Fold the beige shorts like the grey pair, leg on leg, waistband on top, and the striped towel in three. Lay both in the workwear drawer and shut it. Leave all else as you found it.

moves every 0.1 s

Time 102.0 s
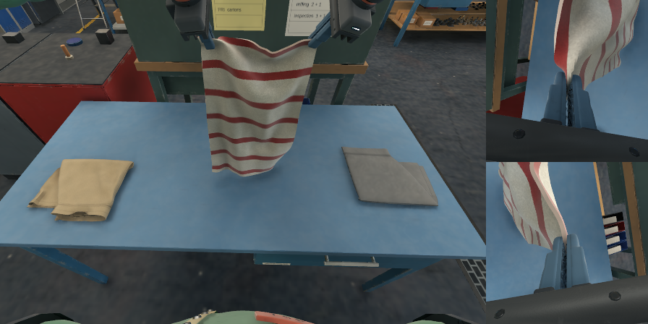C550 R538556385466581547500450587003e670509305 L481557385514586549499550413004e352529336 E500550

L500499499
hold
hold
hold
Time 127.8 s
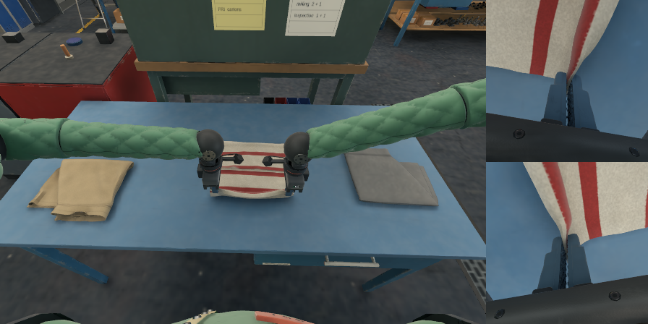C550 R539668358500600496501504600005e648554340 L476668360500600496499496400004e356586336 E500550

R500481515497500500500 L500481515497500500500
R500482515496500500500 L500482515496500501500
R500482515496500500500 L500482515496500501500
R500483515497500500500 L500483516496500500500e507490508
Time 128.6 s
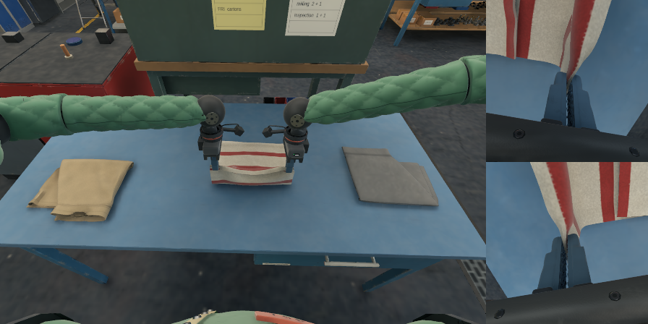C550 R538655372500599484501516599004e646546341 L476655375500599484499484401004e359578340 E500550

R500487518495500500500e490496508 L500486519495500500500
R500489519495500500500 L500488519495500500500
R500491520495500500500 L500492519495500500500
R500494519495500500500 L500495519494500500500
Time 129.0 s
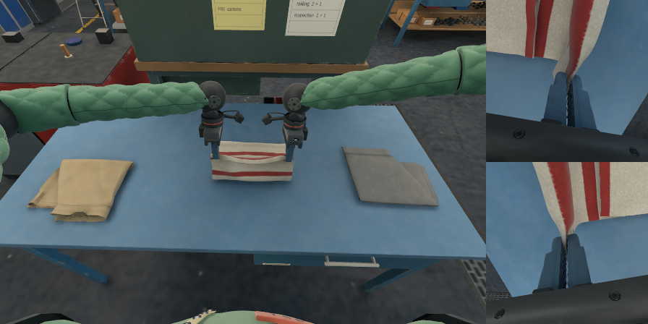C550 R539651381500597477501523597004e643545343 L476651383500597477499477403004e362576343 E500550

R500496520495500500500 L500496521494500500500
R501497521494500500500 L500497522494500500500
R500499520494500500500 L500499520495500500500e517501511
R500500519494500500500e482508513 L500500519495500500500
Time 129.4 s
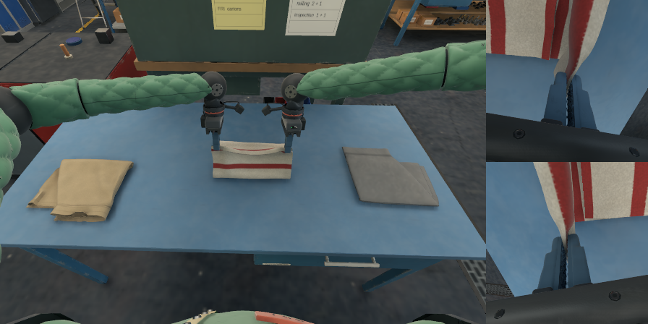C550 R538651390499595469501531595004e639546346 L476651392500595469499469405004e367576346 E500550

R500503519494500500500e480508514 L500502518494500501500
R501506518495500500500e481512513 L499506517494500501500
R500510517495500500500 L500511517494500500500
R500513517494500500500 L501514517494500500500
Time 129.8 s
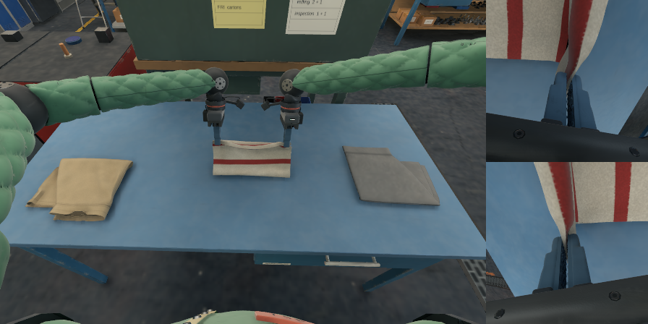C550 R539653398499592461501539592004e634548350 L476653400500592460499460408004e373577350 E500550

R500514516494500500500 L501514516494500500500
R500516515494500500500 L500515515494500500500
R501515515494500500500 L499514516494500500500e527510510
R500514516494500500500 L500514516494500500500
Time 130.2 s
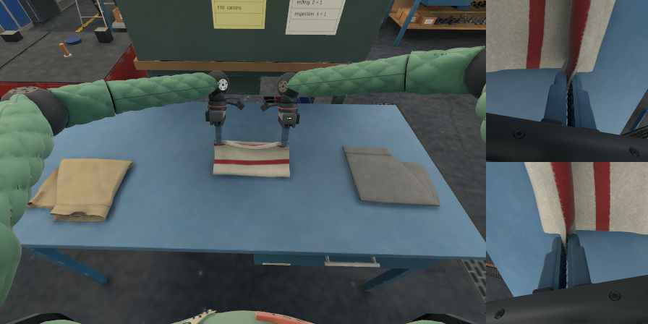C550 R539661405499588452501548588004e627556354 L476661407500588452499452412004e381582352 E500550

R500512516495500500500 L500513515495500500500
R500514515495500499500 L501514514495500500500
R500513515494500499500 L500513515494500500500
R500514514494499500500e469522512 L500514515494500501500
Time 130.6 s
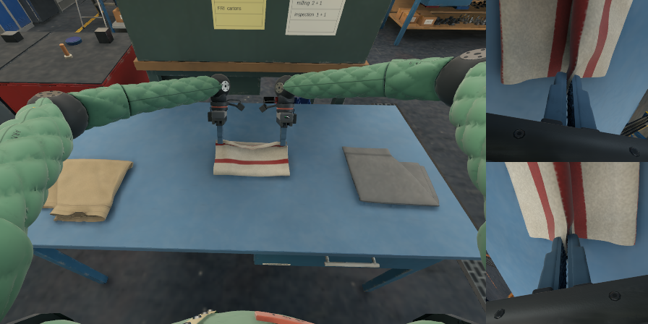C550 R539667412500583445501555583004e618563357 L476667414500583445499445417004e390586355 E500550

R501514514495500500500e467522513 L500514515495500501500
R500514514495500500500 L501514513495500500500
R500511511496500500500 L500511510495500500500
R500508506497500500500 L499508507
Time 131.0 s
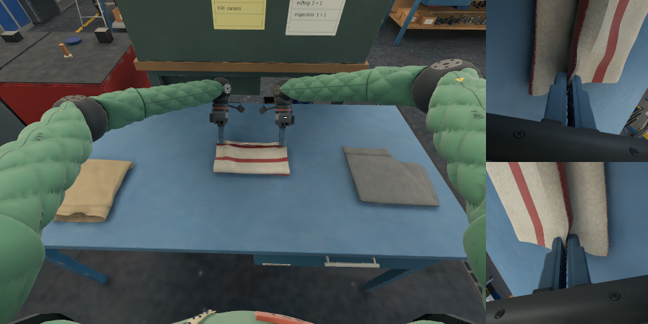C550 R539673417499579439501561579004e610569360 L476673419500579439500439421004e399590357 E500550

R500502503 L500502503499500500500
hold
hold
hold
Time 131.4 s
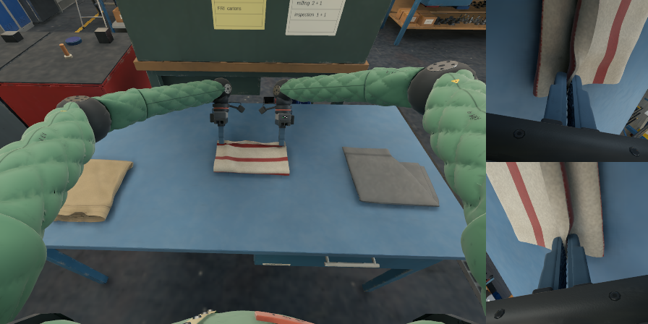C550 R539674418499579439501561579004e609571361 L476674420500579439500439421004e401591358 E500550

R499499499499500500500
hold
L500499499499500500500
hold
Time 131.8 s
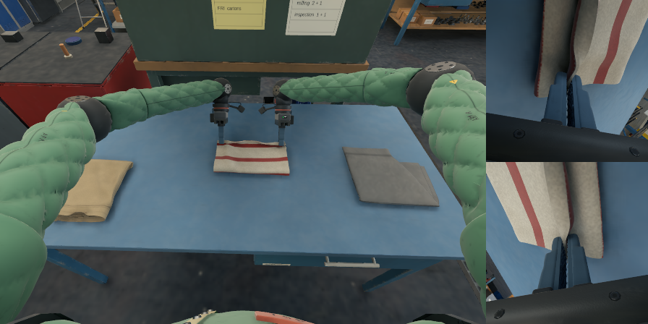C550 R539674418499579438500562579004e608571361 L476674420500579438500438421004e401591358 E500550

hold
R500498498500500500516 L499498499500500500516
R500497498
R500497499500499499526 L499497500500500500526
R500497500501499499500 L500496500501501500500
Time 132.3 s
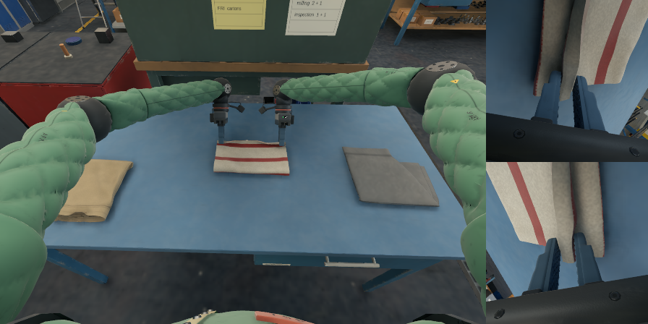C550 R539674418500579438500562579028e608571361 L476674420500579438500438421026e401591358 E500550

R499497501504500500500 L500497501504501500500
R500498503507500500500 L500498503508500500500
R500499505510500500500 L499499505511499500500
R499500507513500500500e498496501 L499500508512500500500e500496501
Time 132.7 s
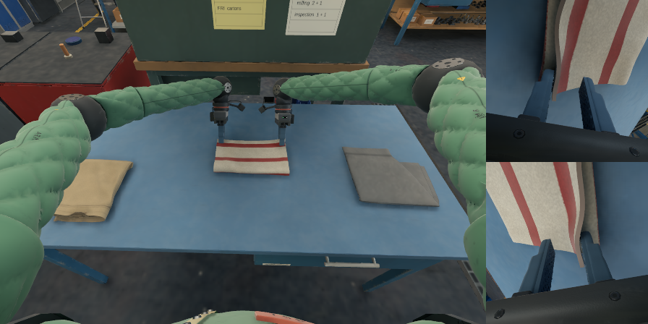C550 R539674419500584446500554584030e611569360 L476674422500584447500447416030e398589357 E500550

R499500510514500500500 L499501510514500500500e501494503
R500502512515500499500 L500502512515500500500
R501503513514500499500 L500503513514500499500
R500502514514500500500 L500503513514500499500
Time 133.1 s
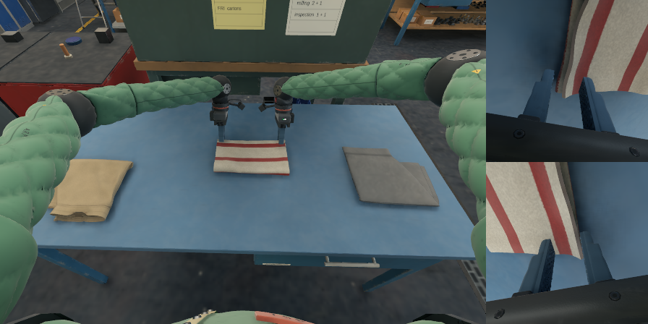C550 R539675425501593464500536593030e614564359 L476675427500593464499464407030e394586357 E500550

R499502514515500500500 L500502514514500500500
R500502514514500500500 L500501514514500500500
R500501514513500500500e494501503 L500500515513500500500
R501499514511500500500 L499499514511500500500
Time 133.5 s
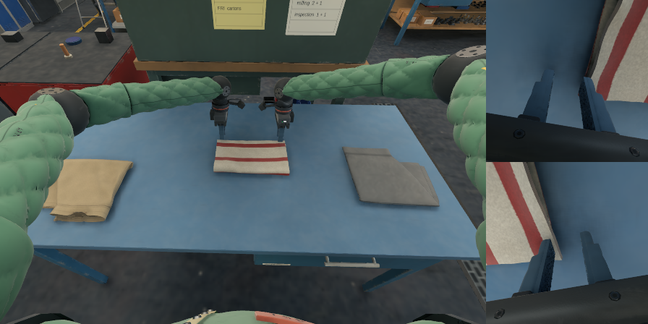C550 R539677431500599483500517599030e617561358 L476676434499599484499484401030e390585356 E500550

R500496514510500500503 L500497514510500500503
R500492513510500500500 L500492513510500499500
R499486511509500500505 L500486511509500499505
R500476506506500500500 L500477506506500500500e503492503
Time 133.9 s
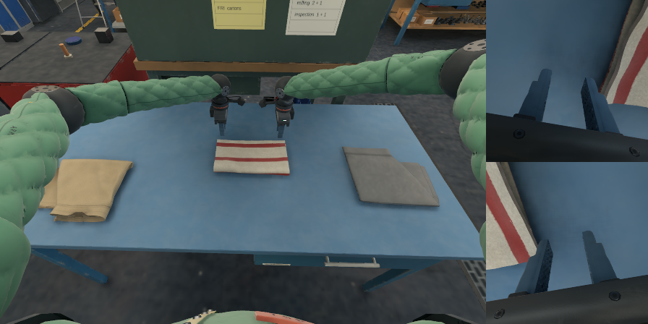C550 R539674437500600497500503600035e618558358 L476674439500600497499497400035e388583355 E500550

R501467501503500500503 L499468501503500500503e502488504
R507460494503500500500e508482497 L493460494503500500500e491483500
R513457487504500500500e517478491 L486457487504500500500e479482494
R515455479505500500500e524476486 L483455480505500500500e473481490
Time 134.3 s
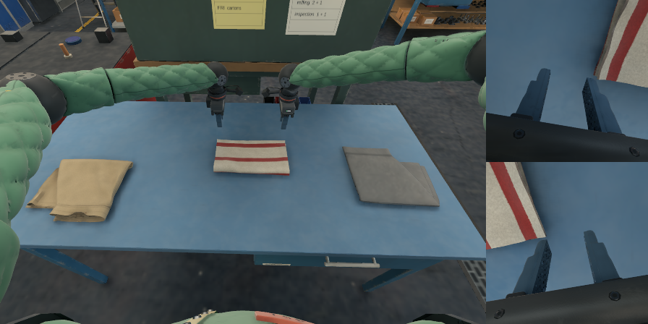C550 R542659435500600503500497600038e625547354 L474659438500600503499503400038e381573354 E500550

R516457473506500500500e527478483 L482457473506500500500e470483487
R516461467507500500500e529480480 L483461468507500500500e469484485
R517465462507500499500e531482477 L483465462507500500503e467487482
R516470458506500499500e530485475 L483470459506500500500e467488479
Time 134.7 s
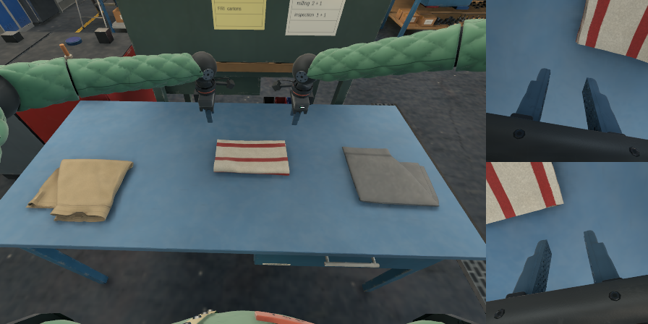C550 R549643422500599513500487599038e641536344 L467643425500599513499513401038e364565346 E500550

R515476458506500500500e529489475 L482476458506500500500
R516482461506500500500e525493477 L482482462505500500500
R515487467504500500500 L484487468504500500500
R509493481502500500500 L490494482502500500500
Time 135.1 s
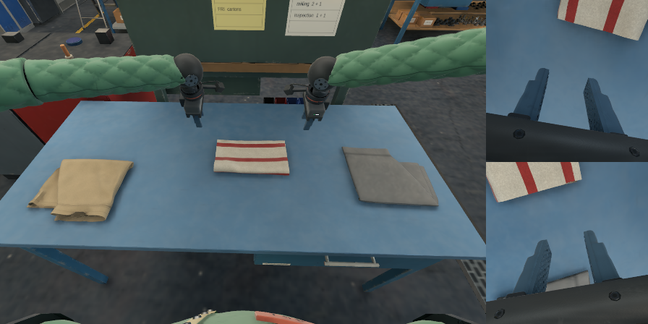C550 R556635408500598522500478598038e654531333 L460635411500598521499521402041e351561337 E500550

hold
L500500500
hold
hold
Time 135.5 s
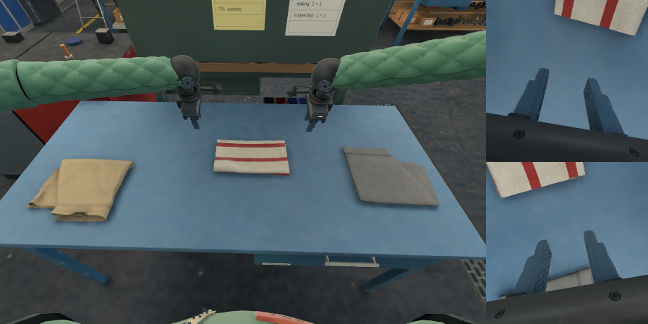C550 R556635406500598522500478598038e655531331 L459635409500598522499522402041e350561336 E500550

B495499500
B485498499
B474497499
B464496499
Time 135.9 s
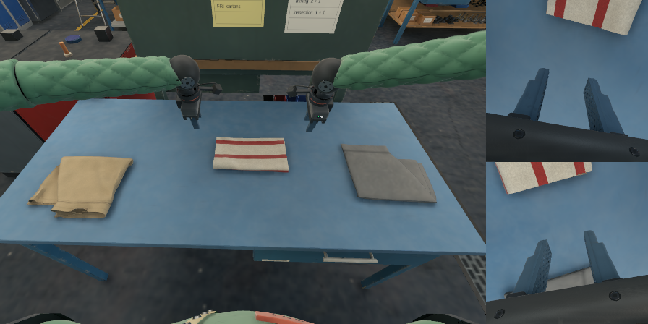C550 R557635404500598522500478598038e656531328 L459635407500598521499521402041e350560333 E500550

B454494499
B446493499
B440493499
B436493498
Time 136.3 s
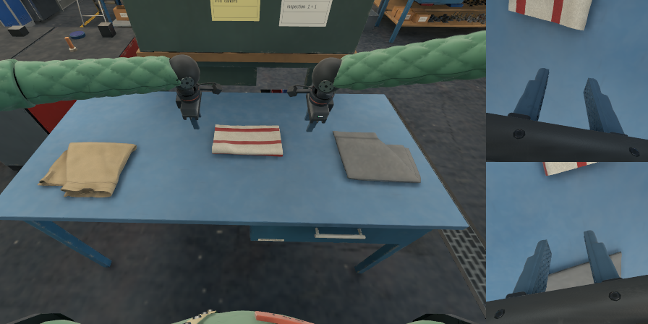C550 R556634405500598522500478598038e656531330 L459634408500598522499522402041e349561335 E500550

B433492498
B432492498
B432493498
B435493498
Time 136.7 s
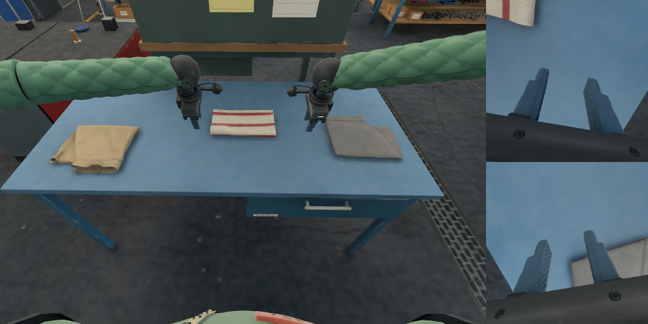C550 R556634406500598522500478598038e655531331 L459634409499598522499522402041e350561336 E500550

B440493499
B446493499
B454494499
B463496499
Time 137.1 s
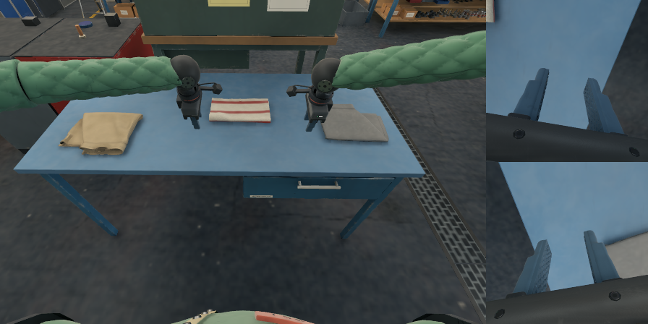C550 R556634407500598522500478598038e655531333 L459634410499598522499522402041e350561337 E500550

B473497499
B484498499
hold
hold
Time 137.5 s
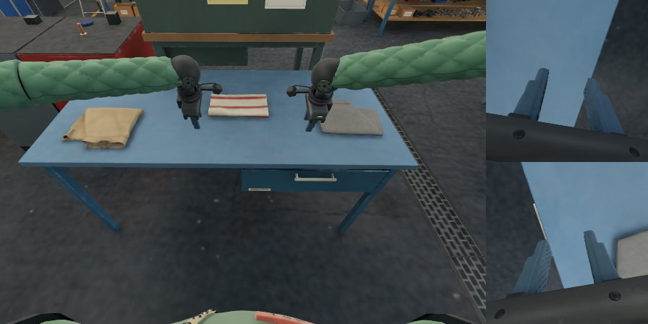C550 R556634407500598522500478598038e655532333 L459634410499598522499522402041e350561338 E500550

hold
hold
hold
hold
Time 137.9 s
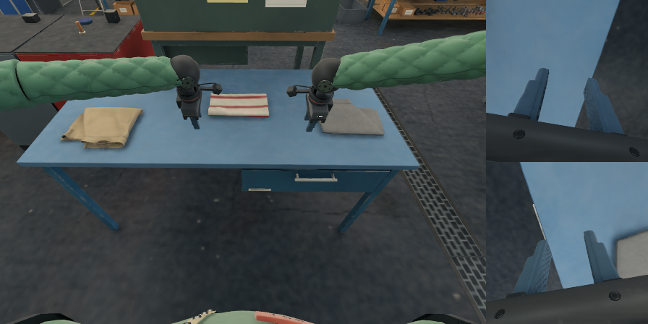C550 R556635406500598522500478598038e655531330 L459635408500598522499521402041e350561335 E500550

hold
hold
hold
E495502
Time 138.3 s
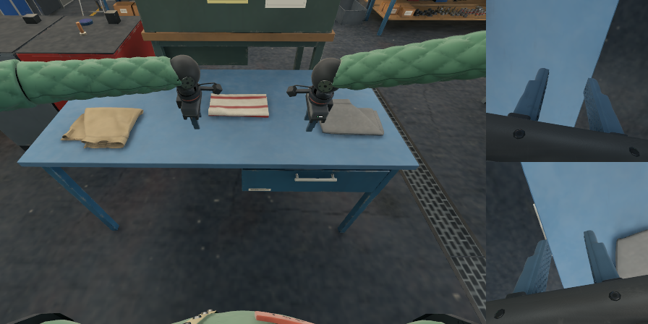C550 R556634406500598522500478598038e655531331 L459634409500598522499522402041e350561336 E500550

E478509
E458517
E449521
R500498498 L500498498 E460517
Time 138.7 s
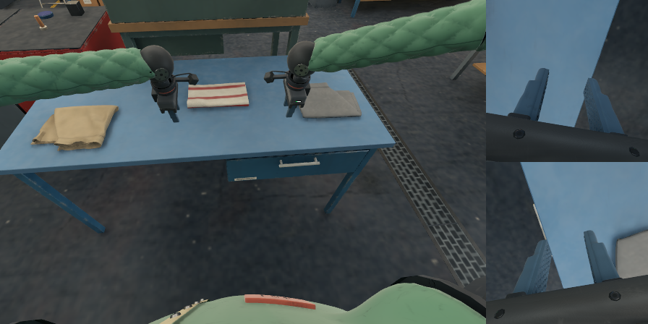C553 R534634412497598522487478597038e641530351 L436634402497598521512522403041e338560316 E493553

hold
hold
hold
hold
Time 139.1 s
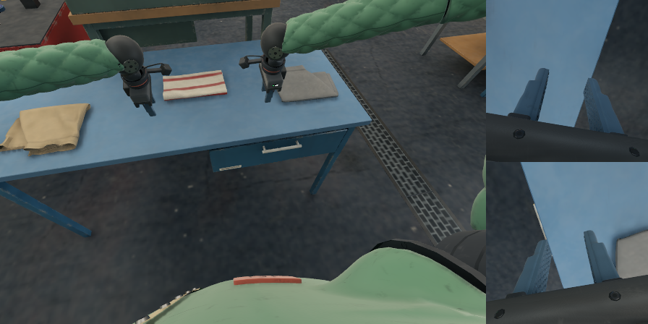C555 R520633415496598521480478595038e632530362 L423633397495598521520522404041e332559303 E488555

hold
hold
R505505493503500501500
R512512487507500501505
R519522481512500502500
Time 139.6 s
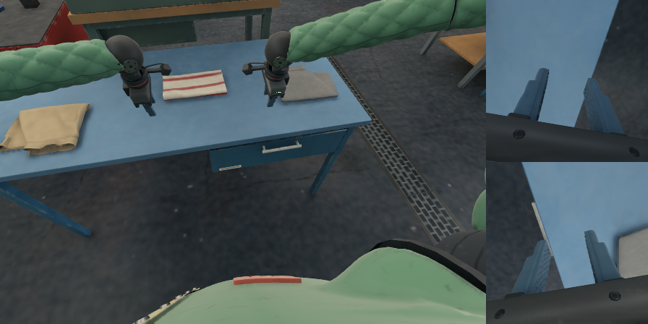C555 R523637412495596528480471594043e635532360 L424633397495598521520522404041e332559303 E488555

R522529477515499503506
R523533477515499504500
R523535479516500504503e521532486
R520535482516500503500
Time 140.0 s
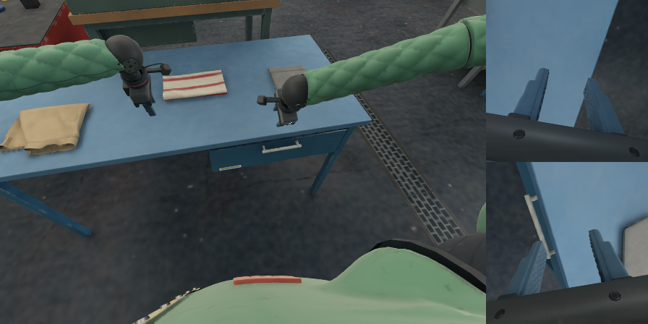C555 R532651403490587549482450585049e646543354 L423633397495598521520522404041e332559303 E488555

R519537484516500503500
R518537488516500503500
R517538490516500503500
R517542491517500504500e505541491
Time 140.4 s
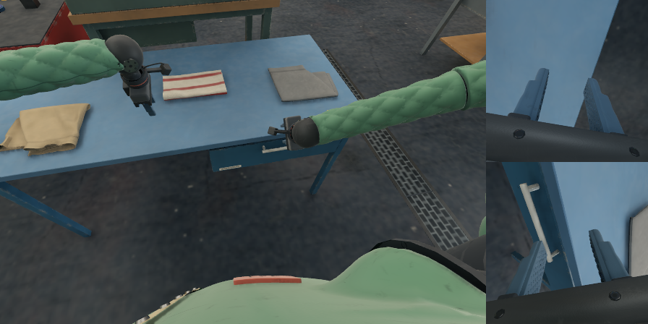C555 R540667399486573567485432571049e653559347 L423633398495598521520522404041e332559303 E488555

R515543493517499504500
R513543495517499503500
R510542498516500503500e491542499 L499499499
R505542505515500503500e484538506
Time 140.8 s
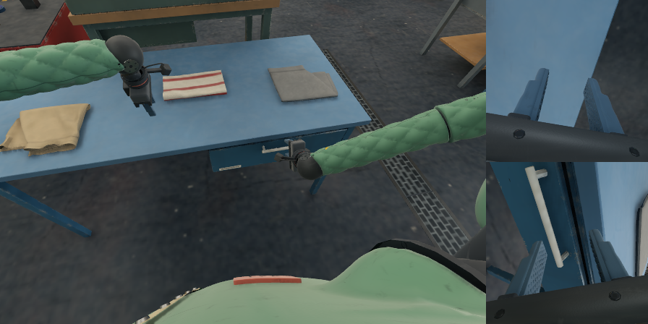C555 R545687398482555582488416553049e654576344 L423633398495598521520522404041e332560304 E488555

R501540512514500503500e479537509
R499530515511500502500e480530509
R498521514507500501500
R498510509504500500500
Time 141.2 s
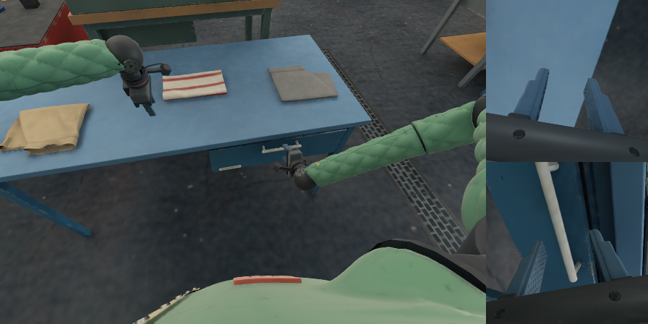C555 R545699404480543588491410542049e647588346 L423633398495598521520522404041e332560303 E488555

R499502503
hold
hold
R499502501501500501497
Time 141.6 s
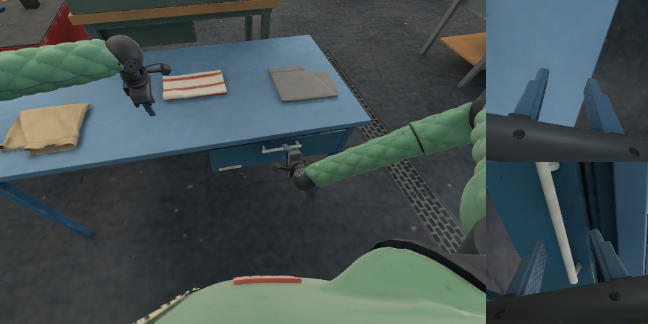C555 R545699404480542589491409541049e647589346 L423633398495598521520522404041e332560304 E488555

R499506504502500501500
R498509508504500501500
R497510512505500501493
R497510513504500501500
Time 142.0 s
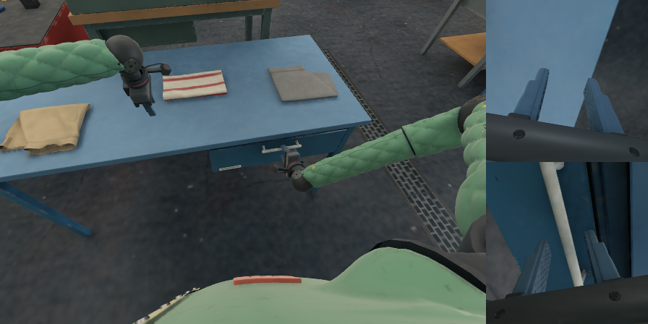C555 R544704408480537591492407536039e644593347 L423633398495598521520522404041e332560303 E488555

R497508514503500501497e485509509
R497507515502500500500e484507510
R496505516e485506509
R497503514e488504508
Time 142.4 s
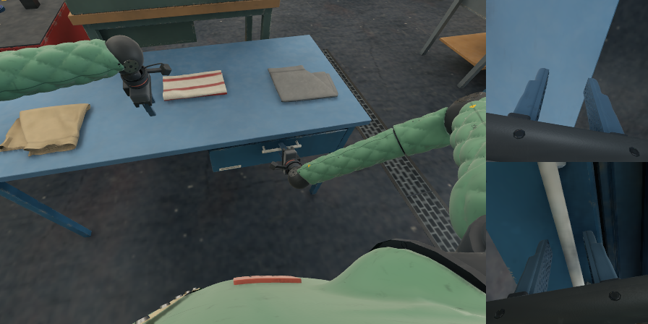C555 R543707415480534592493406534036e639596349 L423633398495598521520522404041e332560303 E488555

R497501510
hold
hold
hold
hold
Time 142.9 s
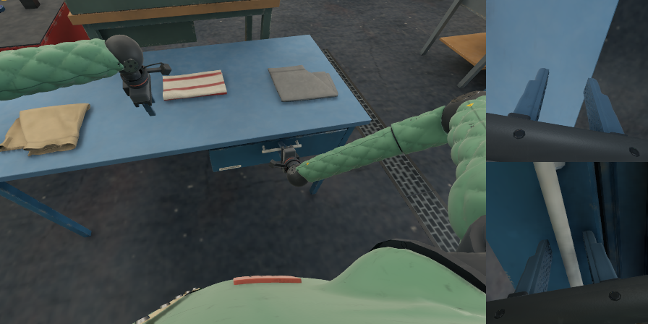C555 R542708417480535592493406534036e638596351 L423633398495598521520522404041e332559303 E488555

R500499501500500500464
hold
hold
hold
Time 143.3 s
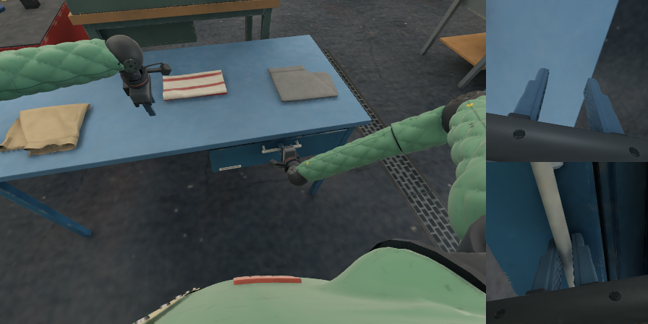C555 R542707418480534592493406534013e638596351 L423633398495598521520522404041e332559304 E488555

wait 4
R500499497
R500499495
R501499493
R501499491
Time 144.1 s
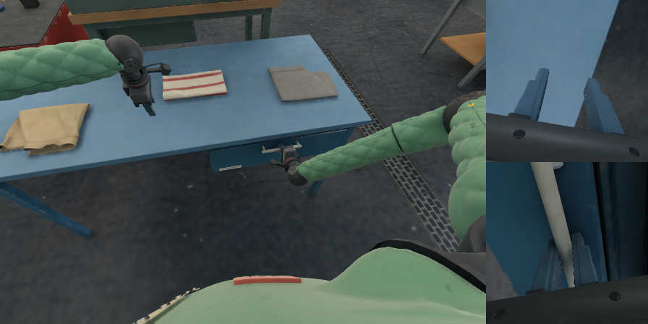C555 R542707417480535592493406534013e638596350 L423633397495598521520522404041e332559303 E488555

R501499489
R501499487
R502499487
R501499488
